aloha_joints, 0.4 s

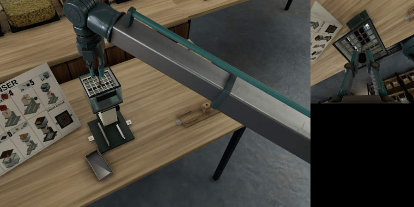R joints -34 105 286 279 0 -105 65, 869 557 1139, 0 -1 -100, -51 -86 0, 15. Torso joints 613. Base. Camera 263 692 1750, 53 -30 -79, -49 -87 1
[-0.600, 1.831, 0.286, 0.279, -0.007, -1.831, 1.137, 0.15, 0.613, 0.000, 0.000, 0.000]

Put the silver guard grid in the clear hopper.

[-0.599, 1.781, 0.280, 0.272, -0.004, -1.780, 1.136, 0.00, 0.613, 0.000, 0.000, 0.000]
